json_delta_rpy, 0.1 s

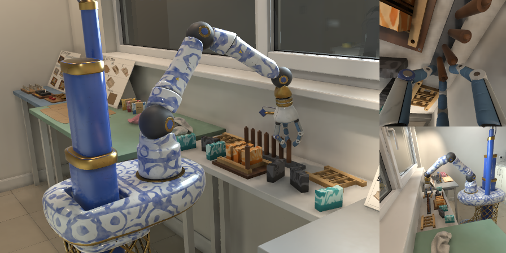R 573 -73 93, 14 -1 -99, 98 -13 14, 29, tips 0 -22 147, 20 11 146, -20 11 146. Base. Camera -615 -1195 627, 53 80 -27, 82 -57 -5

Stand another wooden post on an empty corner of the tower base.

{"arm": {"position": {"x": 0.3, "y": -0.2, "z": -0.3}, "grip": 0.15, "thumb": {"thumb_x": 0.0, "thumb_y": 2.0, "thumb_z": 0.0}, "index": {"index_x": -1.9, "index_y": -1.0, "index_z": 0.0}, "middle": {"middle_x": 1.9, "middle_y": -1.0, "middle_z": 0.1}}}
